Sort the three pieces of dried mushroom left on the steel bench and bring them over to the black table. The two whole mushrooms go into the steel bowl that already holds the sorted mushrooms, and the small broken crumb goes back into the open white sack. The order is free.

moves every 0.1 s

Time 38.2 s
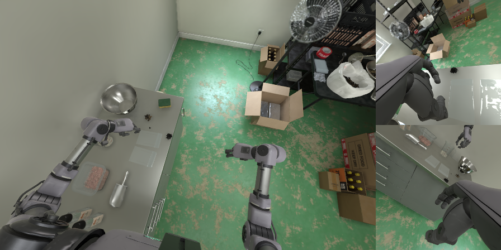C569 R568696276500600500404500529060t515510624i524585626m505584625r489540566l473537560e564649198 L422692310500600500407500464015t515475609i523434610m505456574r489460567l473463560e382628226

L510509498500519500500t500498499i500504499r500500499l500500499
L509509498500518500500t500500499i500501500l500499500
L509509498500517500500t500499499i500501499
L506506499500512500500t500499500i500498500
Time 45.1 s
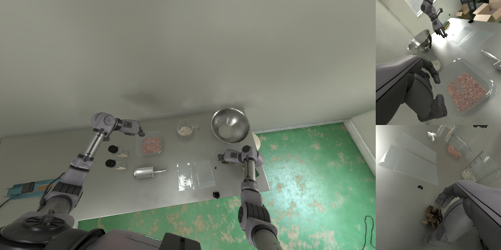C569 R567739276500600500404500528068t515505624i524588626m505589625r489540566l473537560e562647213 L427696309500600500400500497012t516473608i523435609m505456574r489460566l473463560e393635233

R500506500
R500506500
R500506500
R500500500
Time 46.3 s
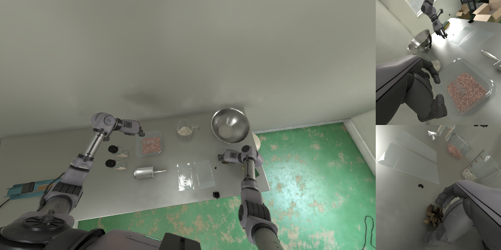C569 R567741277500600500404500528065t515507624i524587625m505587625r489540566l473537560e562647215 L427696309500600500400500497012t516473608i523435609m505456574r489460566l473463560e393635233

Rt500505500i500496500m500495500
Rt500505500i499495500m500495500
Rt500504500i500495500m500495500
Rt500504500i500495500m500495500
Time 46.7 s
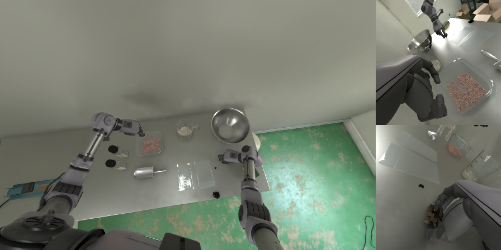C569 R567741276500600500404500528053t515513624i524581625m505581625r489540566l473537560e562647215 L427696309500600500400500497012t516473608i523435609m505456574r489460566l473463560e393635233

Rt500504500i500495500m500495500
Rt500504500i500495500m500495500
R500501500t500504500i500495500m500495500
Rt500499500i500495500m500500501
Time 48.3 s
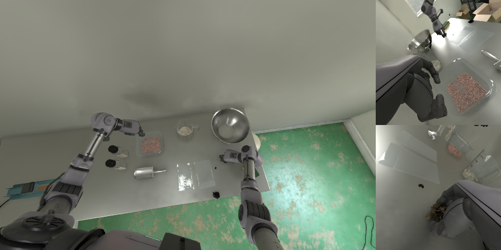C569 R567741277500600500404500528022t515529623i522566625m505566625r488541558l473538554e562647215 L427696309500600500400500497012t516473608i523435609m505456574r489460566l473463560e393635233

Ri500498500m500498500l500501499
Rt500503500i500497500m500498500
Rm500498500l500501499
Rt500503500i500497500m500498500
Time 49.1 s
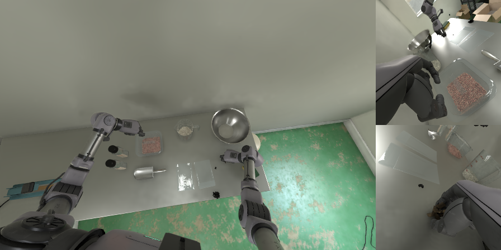C569 R567741277500600500404500528013t515533623i522562625m505561624r488542557l472540552e562647215 L427696309500600500400500497012t516473608i523435609m505456574r489460566l473463560e393635233

Rt500504499i500497499m500497499
Rm500498500
Ri500498500
R500497500 L501500500500498500500
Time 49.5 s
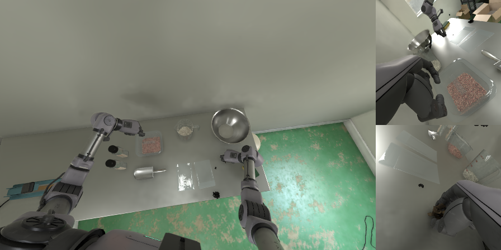C569 R567741277500600500404500528011t515534623i522560624m505560624r488542557l472540552e562647215 L427696309500600500400500497012t516473608i523435609m505456574r489460566l473463560e393635233

R500492500 L502500501500495500500
R500486499501502500500m500498499 L503500502500490500500
R500481499501505500500t501504499i500497499 L505499504500486500500
R499471499500510500500 L506500504500483500500
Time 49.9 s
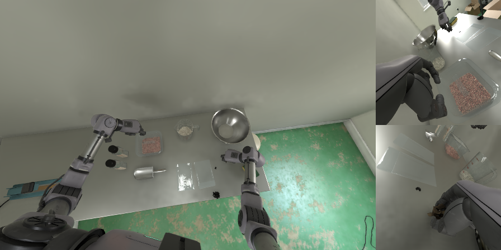C569 R567736276500600501405500531010t515534623i522560625m505559624r488542557l472540552e561648209 L428696310500600500401500483012t516473608i523435609m505456574r489460566l473463560e392635231

R500461502500515500500i500498500 L507500505500481500500
R501456507500519500500m500498500 L506500504500480500500
R503457514500520501500t500502500i500499500 L506499504500480500500
R506464527500520501500i500498500m500497500 L507499505501481500500
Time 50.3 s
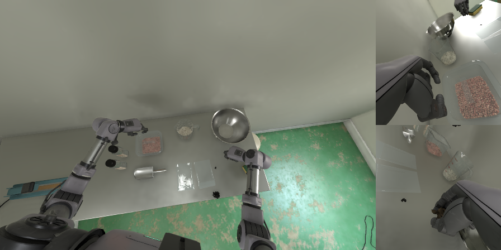C569 R568719279500600500415500553008t516536623i521558625m505559625r488542557l472540552e560650198 L431696312500600499410500457012t516473608i523435609m505456574r489460566l473463560e394637226

R508469538500520500500m500497499 L507499506501480500500
R509474546500520500500 L507500505500480500500
R510476549500520500500r500500501l500500501 L506500505500480501500
R511478549500520500500 L507500505500481501500
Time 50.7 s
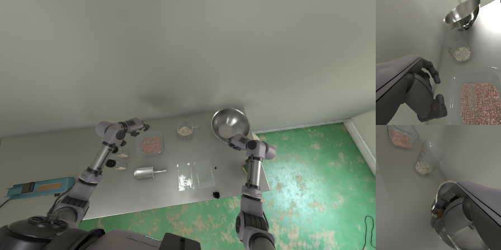C569 R572707297500600500434500575007t516535624i521557625m505558625r488542558l472540552e559649207 L433696314500600499426500433012t516473608i523435609m505456574r489460566l473463560e399641220

R511478549501520500500t500504499i500498499 L507499505500481500500
R509478547501519500500 L506499505500481500500
R510478546500518499500t500505499 L507500504500481500500
R508483536500514499500m500497499r500500499l500500499 L507500505501481500500
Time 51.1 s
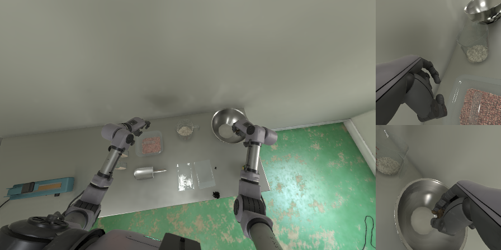C569 R576698317499600500457500590007t516536624i521557625m505558625r488542558l472540553e558645222 L436696316501600499447500415012t516473608i523435609m505456574r489460566l473463560e409645217

R505489524501510499500 L507500505501481501500
R502495511 L507500504500481501500
Rt499502499i500499500m500498499 L507500504500481500500
R500500500500500500500r500500501l500500501 L506499505500481500500
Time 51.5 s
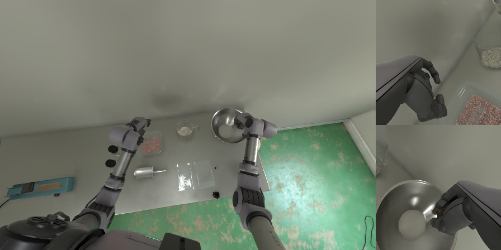C569 R577695323500600501465499594007t515536624i521557625m505558625r488542557l472540552e557643227 L439695318501600500473500404012t516473608i523435609m505456574r489460566l473463560e421649215

L506500504500481501500
Rr500500502 L507500505500481501500
L507500504500482500500
L505500504500486500500
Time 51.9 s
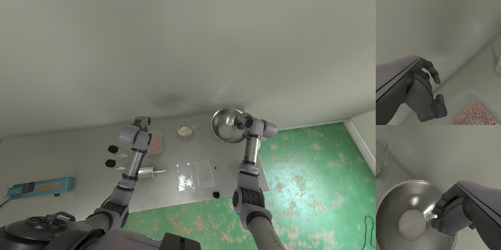C569 R577695323500600501465500594007t515535624i521557625m505558625r488542559l472540553e557643227 L442695320501600500500500400012t516473608i523435609m505456574r489460566l473463560e433651215

L503500502500491501500
L501499502500495501500
hold
L500500500
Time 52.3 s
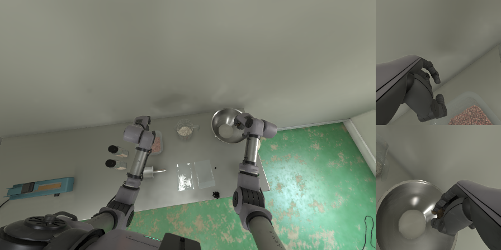C569 R577695323500600501465499594007t515535624i521557625m505558625r488542559l472540553e557643227 L443695321500600500509500400012t516473608i523435609m505456574r489460566l473463560e437651216

hold
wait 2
B499499499
B497493497
B494484492
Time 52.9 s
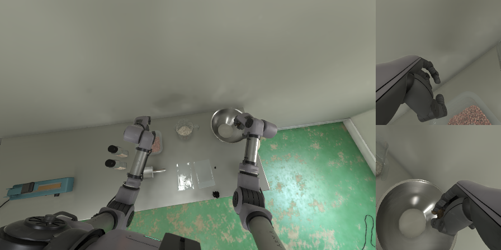C569 R577695323500600501465499594007t515535624i521557625m505558625r488542559l472540553e556643228 L442695321500600500509500400012t516473608i523435609m505456574r489460566l473463560e436651216

B490473487
B485464483
B481455479
B478449475
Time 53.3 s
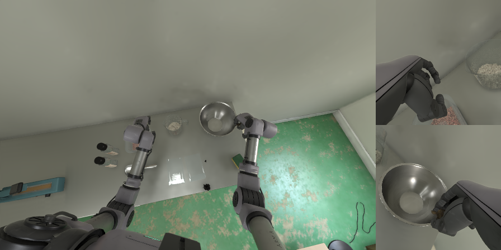C569 R577695323500600501465499594007t515535624i521557625m505558625r488542559l472540553e554643229 L442695321500600500509500400012t516473608i523435609m505456574r489460566l473463560e434651217

Rt501503500l500499501 B476443472
B475439471
B474437470
B472435468
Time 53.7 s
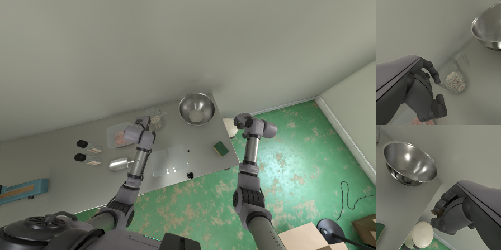C569 R577695323500600501465499594007t516535624i521557625m505558625r488542559l473539554e554643230 L443695321500600500509500400012t516473608i523435609m505456574r489460566l473463560e434651217

B472434468
B473436469
B475440471
B477445473
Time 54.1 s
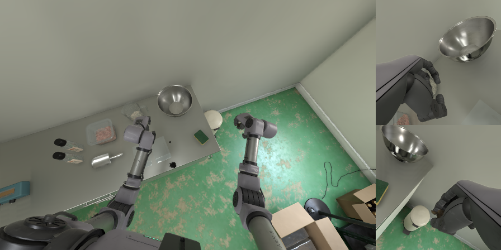C569 R577695323500600501465499594007t516535624i521557625m505558625r488542559l473539554e554643229 L443695321500600500509500400012t516473608i523435609m505456574r489460566l473463560e434651217

B479451476
B482458479
B486467484
B491476488
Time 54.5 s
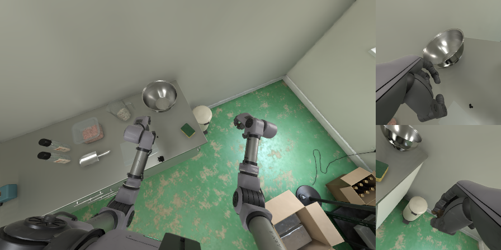C569 R578695323500600501465499594007t516535624i521557625m505558625r488542559l473539554e556643228 L443695320500600500509500400012t516473608i523435609m505456574r489460566l473463560e436651216

B495486493
hold
hold
hold
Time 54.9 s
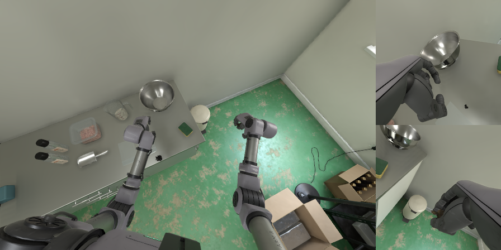C569 R577695323500600501465499594007t516535624i521557625m505558625r488542559l473539554e557643227 L443695321500600500509500400012t516473608i523435609m505456574r489460566l473463560e437651216

hold
hold
Rt499504499i500498500m500498500
hold
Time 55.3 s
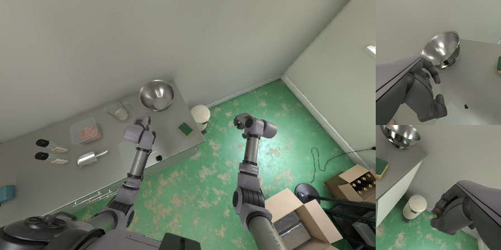C569 R577695323500600501465499594007t515535624i521557625m505558625r488542559l473539554e557643227 L443695321500600500509500400012t516473608i523435609m505456574r489460566l473463560e437651216

hold
Rt500504499i500497499m500496499
hold
hold
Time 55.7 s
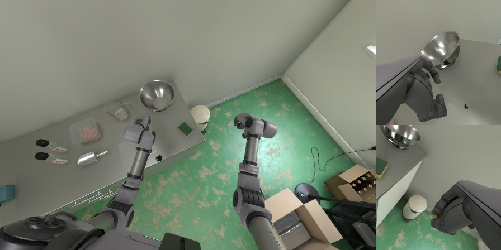C569 R577695323500600501465499594006t515535624i521556625m505558626r488542559l473539554e557643227 L443695321500600500509500400012t516473608i523435609m505456574r489460566l473463560e437651216

L500506500
L499514500
L498528499500499500500
L497541499
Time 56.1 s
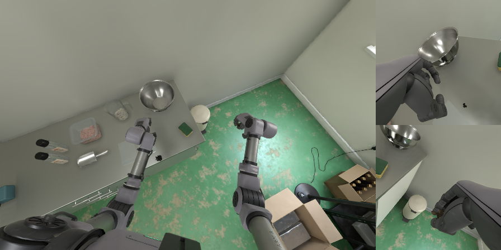C569 R577695323500600501465499594006t515535624i521556625m505558626r488542559l473539554e557643227 L442703321500600500509500400012t516473608i523434609m505456574r489460566l473463560e437651216

L497551499500499500500
L497553500
L497553499500499500500
L497550499
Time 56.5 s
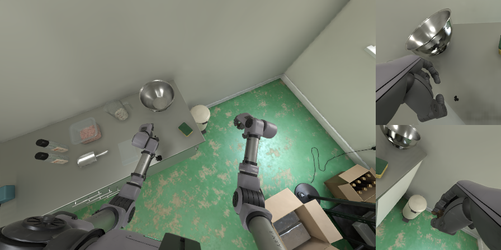C569 R577695323500600501465499594006t515535624i521556625m505558626r488542559l473539554e557643227 L441725320500600499511499401012t516473608i523434609m505456574r489460566l473463560e437651219

L497539499501499500500
L498526500
L499513499
L500504500
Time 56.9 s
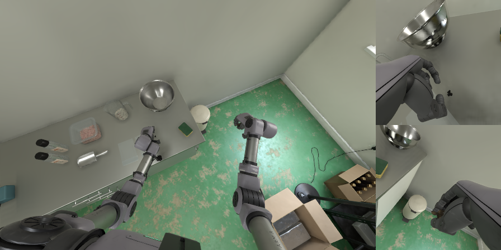C569 R577695323500600501465499594006t515535624i521556625m505558626r488542559l473539554e557643227 L440735320500600500511500401012t516473608i523434609m505456574r489460566l473463560e438651223

hold
hold
L501505502500499498500
Rt502505499i500499500 L502512503501498497500
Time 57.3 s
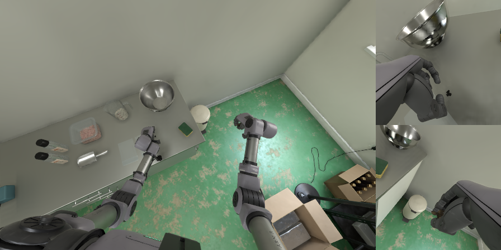C569 R577695323500600501465499594007t515535624i521556625m505558626r488542559l473539554e557643227 L440736321502600500512500401012t516473608i523434609m505456574r489460566l473463560e438651224

L502516503501498497500
L502518501501498497500
L501517501
L500514500
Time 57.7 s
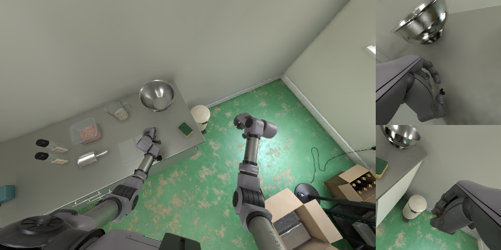C569 R577695323500600501465499594007t516535624i521557626m505557626r488542559l473539554e557643227 L441743321505600502514501401012t516473608i523434609m505456574r489460566l473463560e439650229

Rt499504499i500497499 L500508500
hold
hold
hold
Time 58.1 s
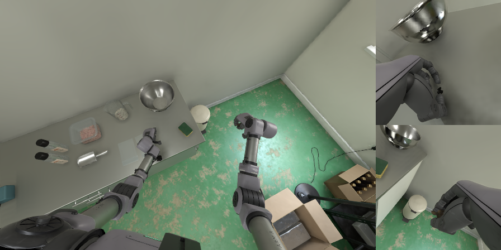C569 R577695323500600501465499594007t515535625i521556625m505557626r488542559l473539554e557643227 L441745321505600502514501401012t516473608i523434609m505456574r489460566l473463560e440650231

hold
L500501500
hold
L500502501
hold
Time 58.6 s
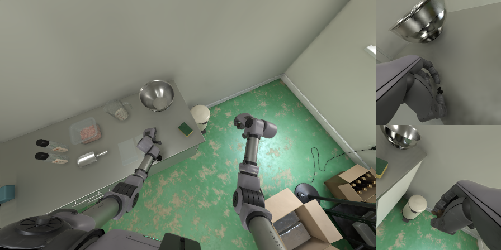C569 R577695323500600501465499594007t515535625i521556625m505557626r488542559l473539554e557643227 L441745321505600502514501401012t516473608i523435609m505456574r489460566l473463560e440650231

L500502500t500500501
Li500500501
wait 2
Lt500497501i500503501
L500501498t500495501i500505501
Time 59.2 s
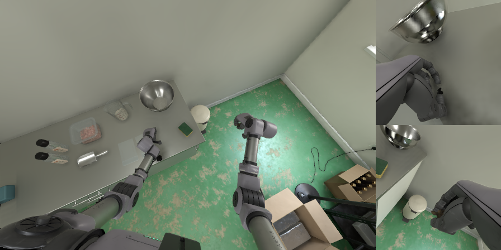C569 R577695323500600501465499594007t515535625i521556625m505557626r488542559l473539554e557643227 L441745322505600502514501401010t516472608i522437610m505456574r489460566l473463560e440650232

L500501498i500505500
Lt500497500i500505500
Lt500498500i500505500
Lt500498500i500505500
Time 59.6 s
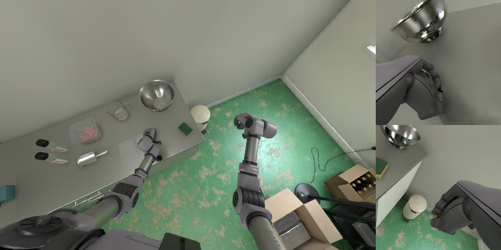C569 R577695323500600501465499594007t515535625i521556625m505557626r488542559l473539554e557643227 L441745321505600502514501401003t516468608i522443610m505456574r489460566l473463560e440650231

Lt500497500i500505500
Lt500497500i500499500
Lt500496500i500498500
Lt499496500
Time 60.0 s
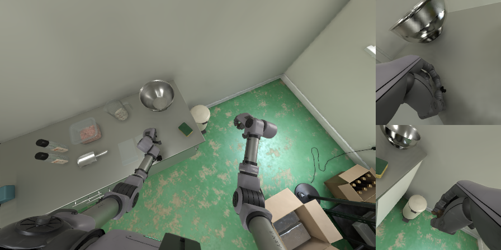C569 R577695323500600501465499594007t515535625i521556625m505557626r488542559l473539554e557643227 L441745321505600502514501401000t516464608i522445609m505456574r489460566l473463560e440650231

Lt500496501
Lt500497501
Lt500497501
Lt500497500
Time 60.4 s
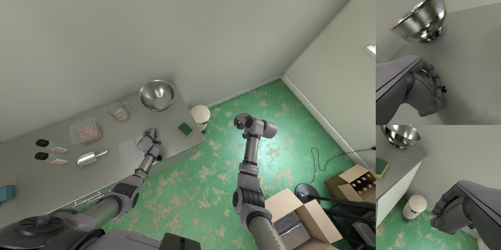C569 R577695323500600501465499594007t515535625i521556625m505557626r488542559l473539554e557643227 L441745321505600502514501401000t516459608i522444609m505456574r489460566l473463560e440650231

Lt500501500i500501500
Lt500500499i500503499m500500498r500500499l500499498
Lm500500497r500500497l500500498
Lm500500497l500500497
L500501500m500500497r500500497
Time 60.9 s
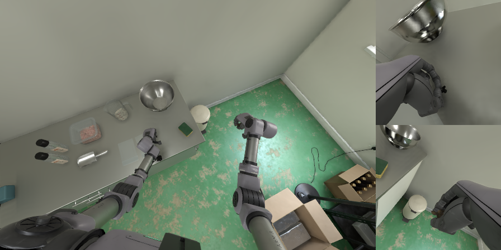C569 R577695323500600501465499594007t515535625i521556625m505557626r488542559l473539554e557643227 L441745321505600502514501401000t516459607i521447608m505456571r489460563l473462557e440650231

Lm500500497r500499498l500499498
hold
L500499500r500499499
L500498500l500500499
L500497500
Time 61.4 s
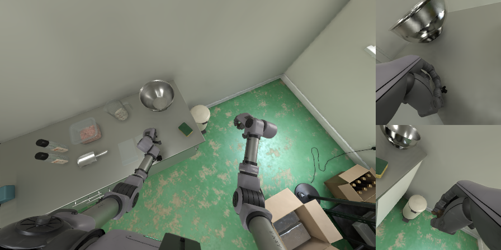C569 R577695323500600501465499594007t515535625i521556625m505557626r488542559l473539554e557643227 L441745321505600502514501401000t516459607i521447608m505456568r488459561l473462555e440650231

L500495500t500499500
L500493500
L500495499
hold
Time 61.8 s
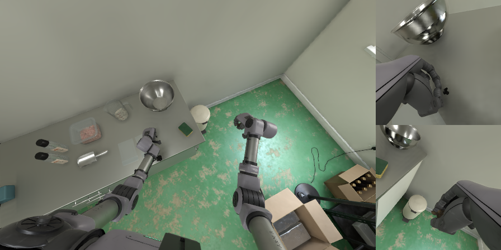C569 R577695323500600501465499594007t515535625i521556625m505557626r488542559l473539554e557643227 L441743321505600502514501401000t516459607i521447608m505456568r488459561l473462555e439650229

hold
L501499500500503500500
L502498499500507500500t500501500i500499500m500500501l500500501
L503498499500510500500t500507502i501494501m500500503r500501503l500500503
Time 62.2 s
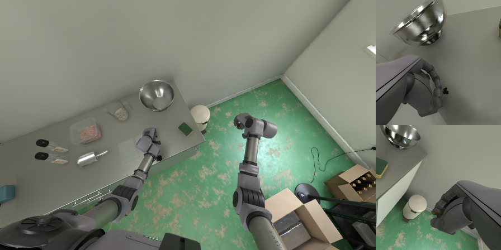C569 R577695323500600501465499594007t515535625i521556625m505557626r488542559l473539554e557643227 L442742321505600501510501401000t516459607i521446609m505456569r488459561l473462555e439650228

L505498499500513500500t500513502i501489501m500500505r500501505l500501504
L505498499500514500500t500512502i501490501m500500505l500501504
L505500499500512500500t500508500m500500503
L503502499500508500500t500503499
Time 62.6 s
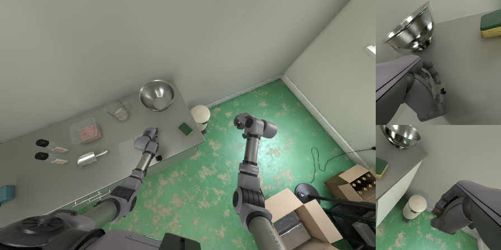C569 R577695323500600501465499594007t515535625i521556625m505557626r488542559l473539554e557643227 L444742320505600501492501400011t516472609i522435610m505457574r489460566l473463560e438650228

L502503500500505500500
L501504500
L500505500
L500506499
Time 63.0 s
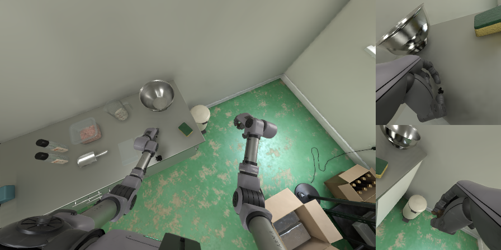C569 R577695323500600501465499594007t515535625i521556625m505557626r488542559l473539554e557643227 L444744320505600501487501401012t516473608i523435610m505457574r489460566l473463560e438650229

L500505500
hold
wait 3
L500501500
L500502500
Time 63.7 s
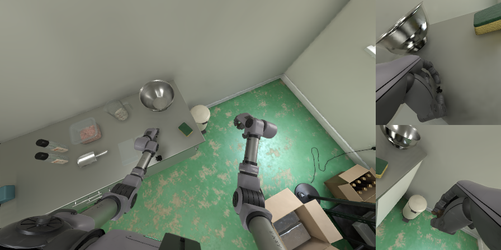C569 R577695323500600501465499594007t515535625i521556625m505557626r488542559l473539554e557643227 L444745320505600501487501401012t516473608i523435610m505457574r489460566l473463560e438650231

hold
L500502499
Lt500500501i500499500
L500501499
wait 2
Lt500499501i500501500
Lt500496500i500505500
hold
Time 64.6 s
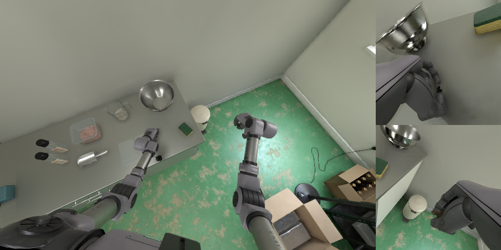C569 R577695323500600501465499594007t515535625i521556625m505557626r488542559l473539554e557643227 L444745320505600500487501401008t516470608i522437609m505457574r489460566l473463560e438650231

Li500505500
Li500505500
Lt500498500i500505500
Li500505500
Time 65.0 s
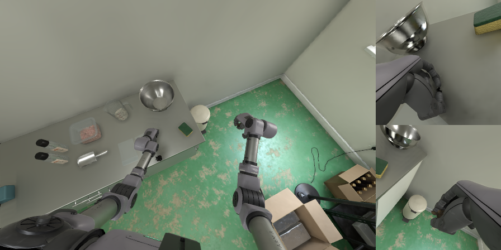C569 R577695323500600501465499594007t515535625i521556625m505557626r488542559l473539554e557643227 L444745320505600501487501401003t516468608i522443609m505457574r489460566l473463560e438650231

Lt500497500i500505500
L500502500t500499500i500501500
Lt500498500i500501499m500500497r500500498l500500498
Lt500498500i500501499r500500497l500500497
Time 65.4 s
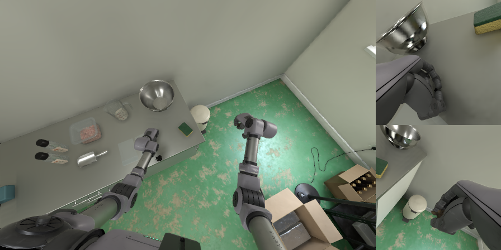C569 R577695323500600501465499594007t515535625i521556625m505557626r488542559l473539554e557643227 L444745320505600501487501401000t516465607i521447608m505457573r489460564l473463559e438650231

Lm500500497r500500497
Li500501500m500500497r500500497l500500498
Ll500499498
Li500501500m500500498r500499499
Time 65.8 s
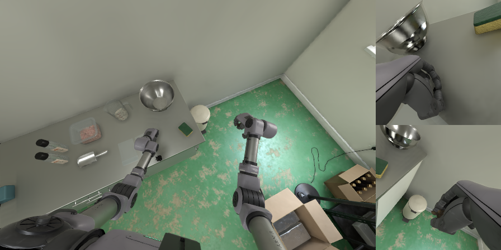C569 R577695323500600501465499594007t515535625i521556625m505557626r488542559l473539554e557643227 L444745320505600500487501401000t516464607i521448608m505456569r489459561l473462556e438650231

hold
Lt500499500
hold
L500500500t500498500i500502500m500500499r500500499l500500499
